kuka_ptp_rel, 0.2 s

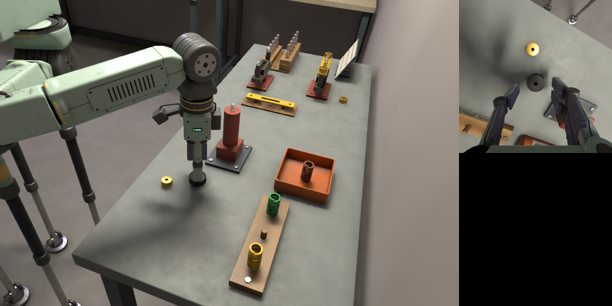R joints 75 99 -76 116 -75 98 -155, 634 -115 907, 0 0 -100, -31 95 0, 59. Torso joints 606. Base. Camera 799 -657 1394, -13 77 -63, 98 21 5

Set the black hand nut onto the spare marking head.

PTP_REL {A1 0.17, A2 -1.24, A3 -1.78, A4 0.92, A5 -1.82, A6 -1.18, A7 0.21}
